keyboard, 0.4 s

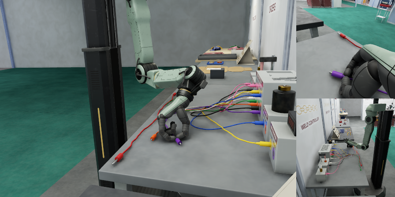R 79 366 784, 12 89 -44, -98 3 -19, 0, tips 22 44 128, 25 64 130, 8 51 86, -14 49 76. Base. Camera 364, -1 25 97, 100 5 0

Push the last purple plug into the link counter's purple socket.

> d13 r28 s14 q5 l1 thumb 0 -3 1 index 0 2 2 middle 0 1 -5 ring 0 1 -3
